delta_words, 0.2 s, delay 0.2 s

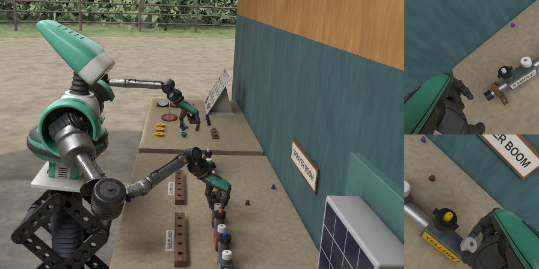R 87 704 1531, 1 100 1, 99 -2 17, 11, tips 16 27 124, 15 63 124, 7 45 63, -10 43 56, -22 42 51. L -31 605 2165, 0 100 1, -100 0 -6, 30, tips 15 -16 124, 15 -78 125, 6 -44 74, -10 -40 66, -21 -39 59. Base. Camera 1632, 1 28 96, 100 -4 0

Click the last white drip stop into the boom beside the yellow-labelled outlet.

R up 5 tipaway 0 close 11t500504499i501496499m500500500r500500500l500499500 L right 0 open 1t500500500i499500500m500500500r500500500l500500500 B500500500
